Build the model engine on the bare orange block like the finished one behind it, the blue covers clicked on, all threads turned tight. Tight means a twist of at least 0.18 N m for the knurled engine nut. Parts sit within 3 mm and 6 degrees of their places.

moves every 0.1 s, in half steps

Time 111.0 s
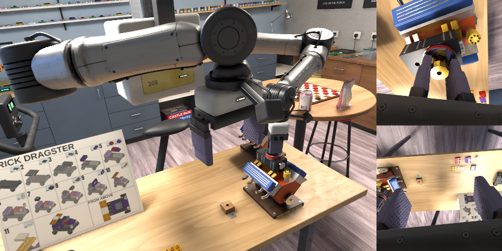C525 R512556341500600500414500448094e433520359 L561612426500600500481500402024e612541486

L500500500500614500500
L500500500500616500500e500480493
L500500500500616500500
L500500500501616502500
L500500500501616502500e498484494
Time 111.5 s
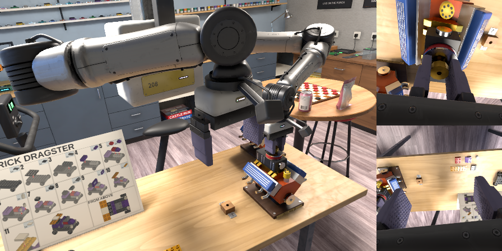C525 R512555341500600500414500448094e433520359 L561612426500600500405500470024e611538484

L500500500500616500500
L500500500500616500500
L500500500500616500500e499490496
L500500500500616500500
Re500502500 L500500500500616500500e497484492
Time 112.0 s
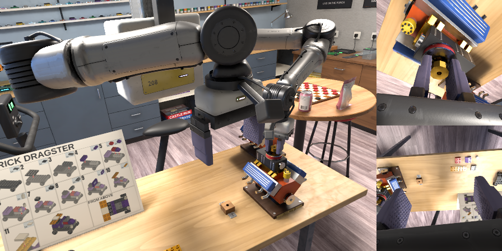C525 R512555341500600500414500448094e433520359 L561612426501600500429500571024e611534483

L500500500500616500500
L500500500501616502500
L500500500501616502500e498482494
L500500500500616500500
L500500500500616500500
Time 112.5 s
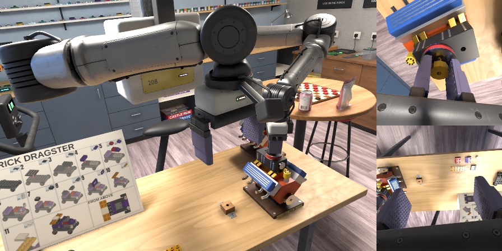C525 R512555341500600500414500448094e433519359 L561612427500600500529500596024e610530481

L500500500500616500500
L500500500500616500500e494486492
L500500500500616500500
L500500500500616500500
L500500500500616500500e497482492
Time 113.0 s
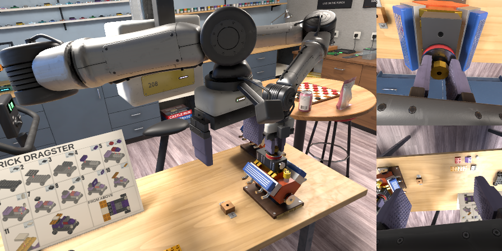C525 R512555341500600500414500448094e433521359 L561612427500600500598500519024e610527480

L500500500500612500500
L500500500500604500500
L500500500500574500500
L500500500500534500500
hold
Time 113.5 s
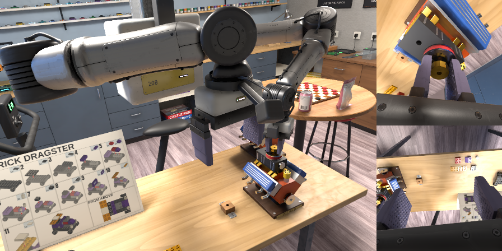C525 R512556341500600500414500448094e433520359 L561612427500600500585500447024e609525478

hold
hold
L500500500500500500511
hold
hold
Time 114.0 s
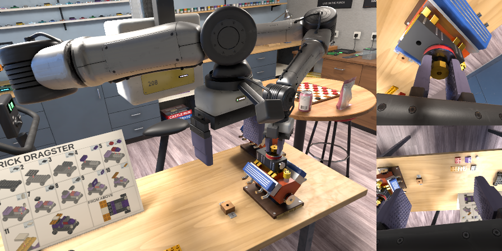C525 R512556341500600500414500448094e433520359 L561612427500600500584500446025e609525478

hold
L500500500500496500500
L500500500500468500500
L500500500500432500500e501500502
L500500500500406500500
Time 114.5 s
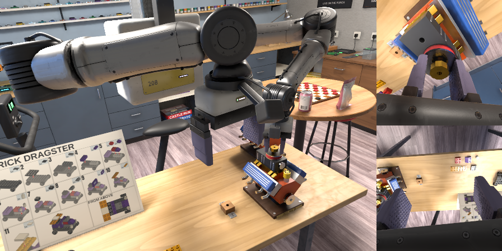C525 R512556341500600500414500448094e433520359 L561612427500600500595500468035e609525479

L502500499500392500500
L500500500500384500500
L500500500500386500500e503508505
L500502500500410500500
L501500497499440498500
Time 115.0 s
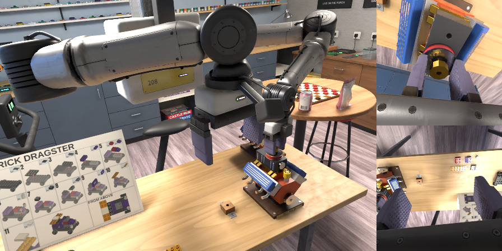C525 R512555341500600500414500448094e433519359 L561612426500600500579500561035e610528480

L500500500500458500500
L498500501500462500500
L500500500502462499500
L500500500500460500500
L500500500500436500500
